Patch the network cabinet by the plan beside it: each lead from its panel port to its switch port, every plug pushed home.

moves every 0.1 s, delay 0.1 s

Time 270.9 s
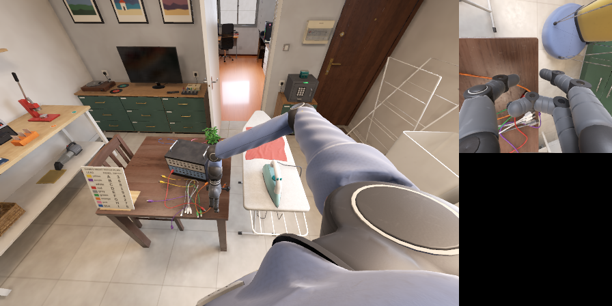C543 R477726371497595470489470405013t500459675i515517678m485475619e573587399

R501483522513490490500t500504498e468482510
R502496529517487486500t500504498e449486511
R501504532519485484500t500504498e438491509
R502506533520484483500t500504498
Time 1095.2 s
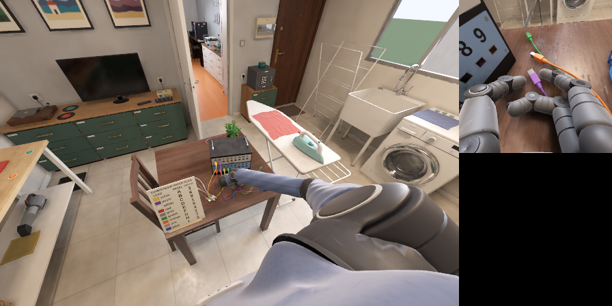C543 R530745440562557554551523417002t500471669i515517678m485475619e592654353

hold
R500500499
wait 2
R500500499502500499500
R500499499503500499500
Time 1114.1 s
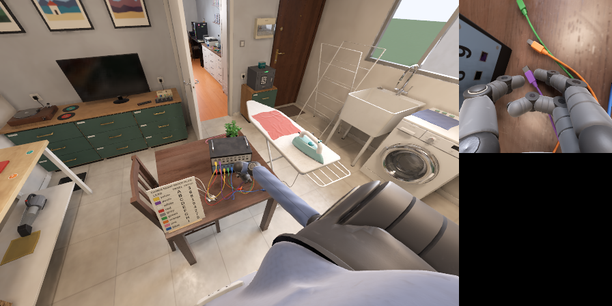C543 R529744440525589539542526413000t500468670i515506674m485475619e594674319

Ri500502501
Ri500501503
R501497499501500501500i500497502
R501497500501500502500i500494501
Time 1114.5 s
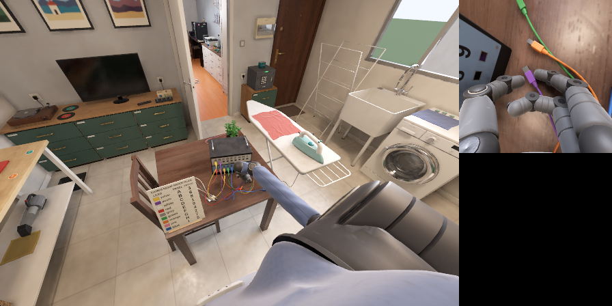C543 R529744440524589539542526413000t500468670i515506674m485475619e595674319

R502498501501500502500i500495501
R501498500501500502500i500499501
R500499499i500503501
R499500499i500506500
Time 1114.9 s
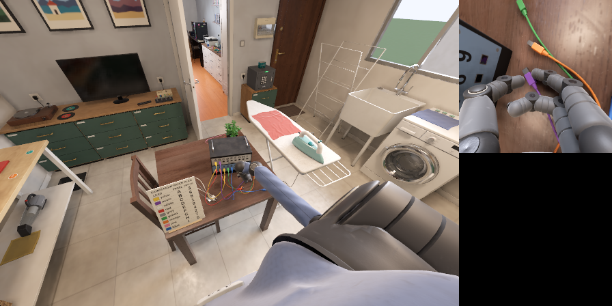C543 R529744441522589540541528413000t500468670i515502675m485475619e596674318

Ri500509500
Ri500509500
Ri500511502
Ri500511504
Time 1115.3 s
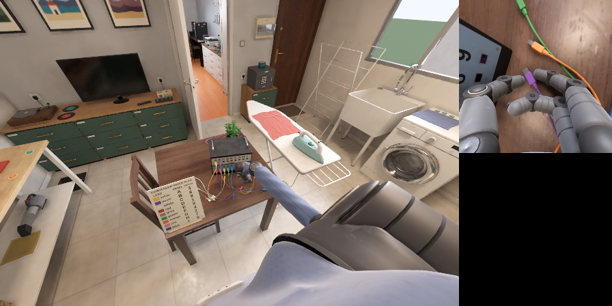C543 R529744441522589540541528414000t500468670i515507673m485475619e596674318

Rt500513499i500508505
Rt500517498i500502503
Ri500497502
Rt500509498i500493501
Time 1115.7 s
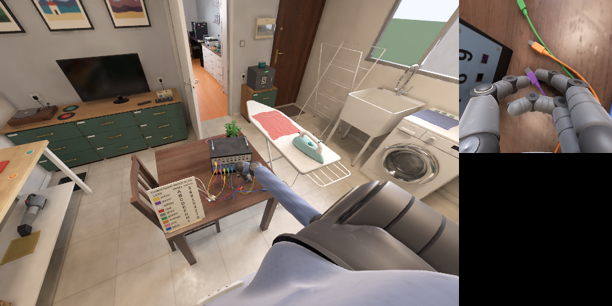C543 R529743441522589540541529414000t500481669i515508675m485475619e596674318

Rt500512495i500491501
Rt500513494
Rt500515494
Rt500516493i500493498
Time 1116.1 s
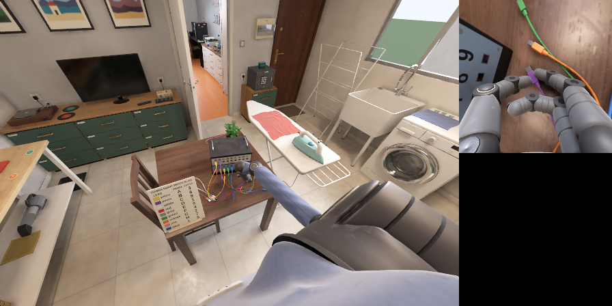C543 R529743441522589540541529414000t500482670i515506677m485475619e596674318

Ri500493496
Rt500515493i500494495
Ri500495496
Rt500513494i500493495
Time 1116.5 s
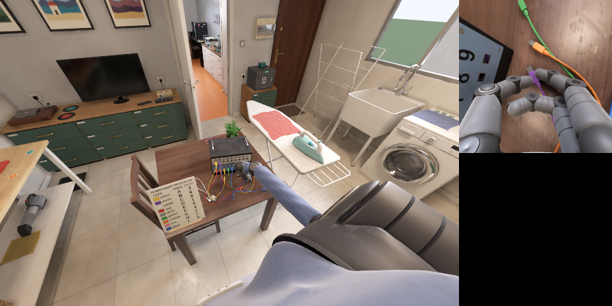C543 R529743441522589540541529414000t500484670i515509676m485475619e596674319

Rt500511495i500490495
Rt500501498i500491496
Rt500501497i500485493
Rt500499497i500483491
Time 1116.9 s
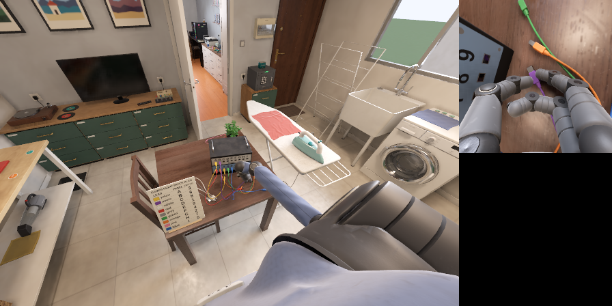C543 R529743441522589540541529414000t500482669i515507674m485475619e596674318

Rt500502497i500483491
Rt500506496i500484491
Rt500512494i500484491
hold
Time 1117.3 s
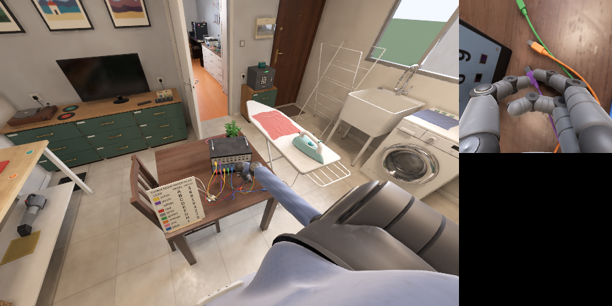C543 R529744441522589540541528414000t500480668i515504673m485475619e596674318

R500499499
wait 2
R500498499
R500496499
R500495499
R500494499
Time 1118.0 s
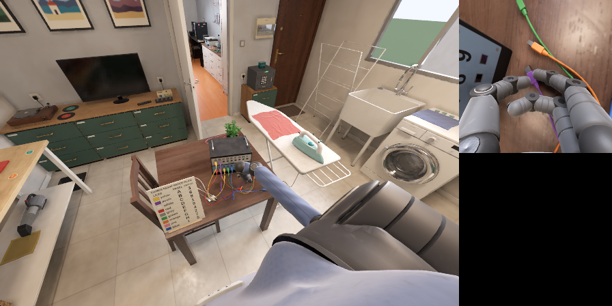C543 R529743441522589540541528414000t500480668i515504673m485475619e596674317

R500493499
R500491499
R499490499
R499491499
